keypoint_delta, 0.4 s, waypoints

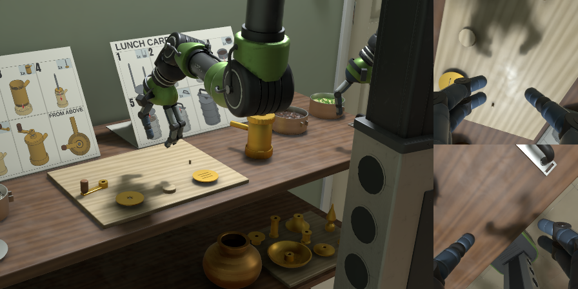R 415 595 1634, 0 100 -1, 99 0 -13, 79, tips 0 -49 146, 12 48 147, -12 48 146. L -115 590 1394, 0 100 0, -81 0 59, 48, tips 0 33 146, 12 -32 147, -12 -32 146. Base. Camera 700, 1 40 92, 100 -4 0

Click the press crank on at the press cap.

R500500500495500500504500499t500500500i500500500m500500501 L381533423483500480512501519t500500500i500500500m500500501 B500500500
